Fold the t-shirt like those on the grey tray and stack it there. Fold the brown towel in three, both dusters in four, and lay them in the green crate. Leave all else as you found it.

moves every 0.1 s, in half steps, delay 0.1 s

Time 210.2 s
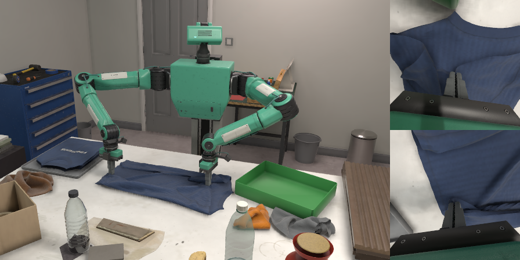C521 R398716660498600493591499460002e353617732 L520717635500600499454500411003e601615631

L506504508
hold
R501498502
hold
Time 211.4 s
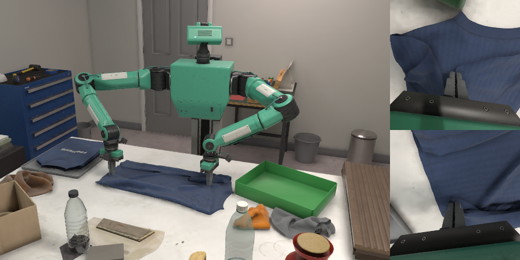C521 R399716660498600494592500460002e353617732 L521717637500600499454500411003e602616631

R503498505 L508498515
R503498505500502500510 L507498512500500500510
R498498506500502500509 L505500512500500500508
R494498507500500500511 L505500510500500500510
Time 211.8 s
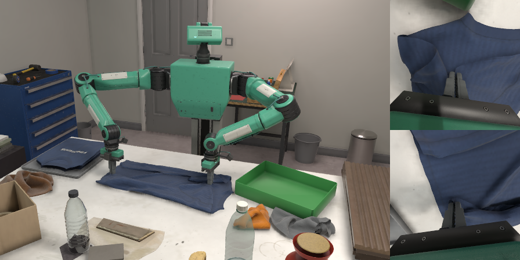C521 R399716661498600494591500459012e353617732 L523717640500600499454500411013e603616631

R492498506 L506498508
R492498506500500500511 L505498506500500500515
R492498506 L505498506
R492496506 L504498507
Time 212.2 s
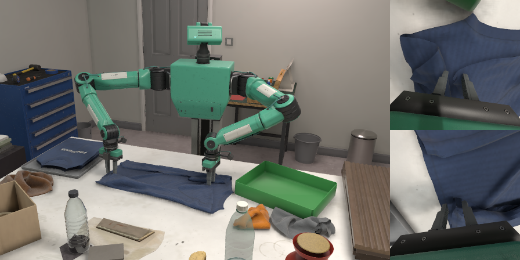C521 R397716662498600494591499459033e353617735 L523717642500600499454500411033e604616632

R494488505 L505490506
R499476502 L503480503
R503466503 L503468505
R503462503500500500503 L504464507500500500503
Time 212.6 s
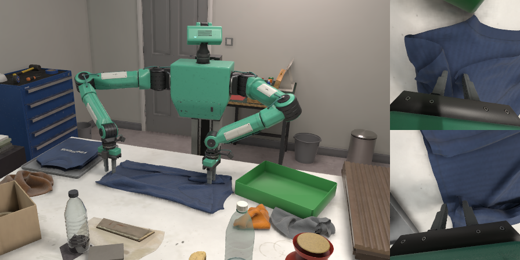C521 R396713662498600494591499459033e352616737 L524714642500600499454500411033e605614632

R505468506 L504466507500504500500
R505476510 L505472510500510500500
R508486515502500499500 L506478514500516500500e498480501
R511490524e498496506 L505482518500522500500
